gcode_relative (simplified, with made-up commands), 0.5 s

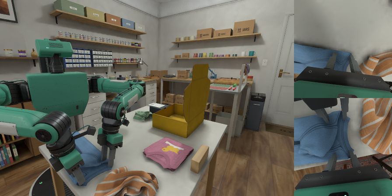R 699 -90 22, -3 21 -98, 99 11 0, 40. L 684 25 18, 2 -20 -98, 100 10 0, 40. Base. Camera 1152 -174 401, -72 64 -25, 66 75 0

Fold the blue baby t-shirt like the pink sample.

T1 G91 G1 X-0.1 Y-0.2 Z-3.3
T2 G91 G1 X0.1 Y-0.3 Z-1.8 A0.1 B-0.1 C-0.1 S42.7
